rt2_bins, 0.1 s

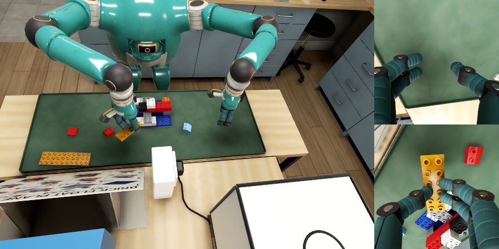R 592 -88 97, 0 0 -100, -74 -68 0, 7, tips 0 -14 145, 12 11 146, -12 11 147. L 567 264 91, 0 0 -100, -97 25 0, 40, tips 0 29 145, 12 -28 146, -12 -28 147. Base. Camera 1027 -29 778, -52 18 -83, 15 98 12

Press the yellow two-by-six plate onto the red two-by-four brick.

0 116 144 134 128 127 151 255 128 128 127 128 127 128 128 128 128 128 128 128 128 128 128 175 128 128 128 128 128 128 128 128 128 128 128 128
